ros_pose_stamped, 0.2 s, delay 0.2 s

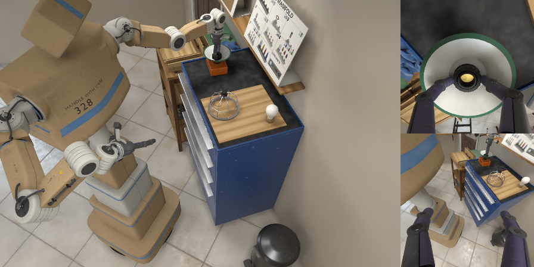R 316 -72 341, -24 73 -64, 94 34 4, 126, tips 0 -74 146, 0 74 147. L 238 758 104, 0 0 -100, 24 -97 0, 48, tips 0 32 146, 0 -32 147. Base. Camera 862 -518 1227, -31 52 -79, 88 48 -3
right_pose: {position: {x: 0.3157, y: -0.0719, z: 0.3407}, orientation: {x: -0.514, y: -0.745, z: -0.258, w: 0.339}}
right_gripper: {position: 0.1261}
right_thumb: {thumb_x: 0.0000, thumb_y: -0.0744, thumb_z: 0.1461}
right_index: {index_x: 0.0000, index_y: 0.0736, index_z: 0.1467}
left_pose: {position: {x: 0.2384, y: 0.7580, z: 0.1040}, orientation: {x: -0.993, y: -0.122, z: 0.002, w: 0.002}}
left_gripper: {position: 0.0482}
left_thumb: {thumb_x: 0.0000, thumb_y: 0.0324, thumb_z: 0.1456}
left_index: {index_x: 0.0000, index_y: -0.0324, index_z: 0.1466}
base: {forward: 0.0000, left: 0.0000, turn_left: 0.000}

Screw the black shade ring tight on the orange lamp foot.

right_pose: {position: {x: 0.3158, y: -0.0719, z: 0.3406}, orientation: {x: -0.514, y: -0.745, z: -0.258, w: 0.339}}
left_pose: {position: {x: 0.2387, y: 0.7581, z: 0.1036}, orientation: {x: -0.944, y: 0.329, z: 0.000, w: -0.001}}
left_gripper: {position: 0.0328}
left_thumb: {thumb_x: 0.0000, thumb_y: 0.0134, thumb_z: 0.1406}
left_index: {index_x: 0.0000, index_y: -0.0051, index_z: 0.1385}
base: {forward: -0.0002, left: 0.0002, turn_left: 0.000}
